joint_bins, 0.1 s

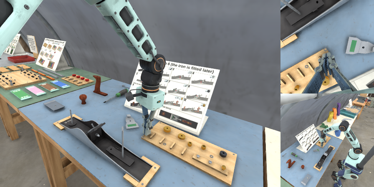R joints -17 39 -21 101 20 43 -1, 534 11 35, 1 1 -100, 25 97 1, 0. Torso joints 310. Base. Camera 99 -257 423, 74 53 -41, 60 -80 4

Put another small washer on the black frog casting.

130 126 127 123 129 139 131 37 128 128 128 128
